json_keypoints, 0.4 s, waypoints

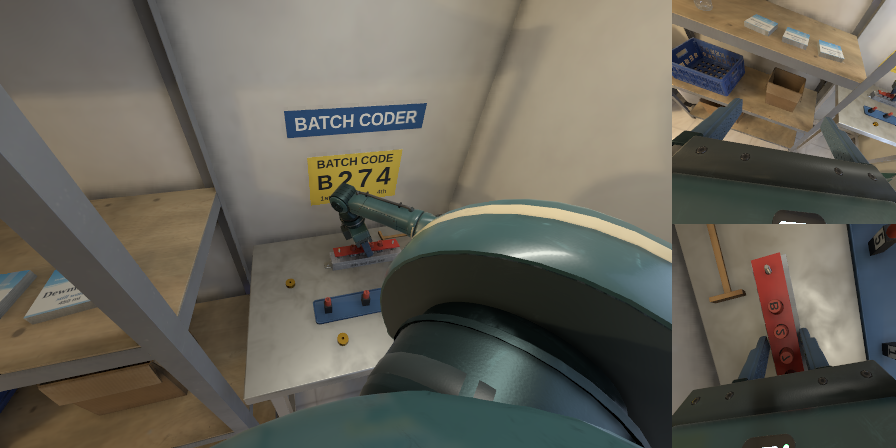R 376 -543 56, -22 -30 -93, -80 59 0, 43. L 283 373 352, 76 -41 -49, -47 -88 2, 110. Base. Head -49 39. Camera 86 -65 596, 51 -59 -63, -75 -66 0
{"right": {"points": [402.1, -506.8, 167.8, 400.9, -561.2, 56.4, 350.6, -524.0, 56.3]}, "left": {"points": [190.9, 422.5, 410.9, 252.3, 315.4, 352.8, 312.9, 430.4, 350.3]}, "base": [0.0, 0.0, 0.000], "head": [-0.853, 0.680]}

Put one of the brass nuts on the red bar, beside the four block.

{"right": {"points": [400.9, -505.7, 190.5, 400.2, -560.0, 79.0, 349.5, -523.3, 79.0]}, "left": {"points": [190.8, 422.6, 411.0, 252.3, 315.5, 352.9, 312.9, 430.5, 350.4]}, "base": [-0.2, 0.0, 0.000], "head": [-0.851, 0.680]}
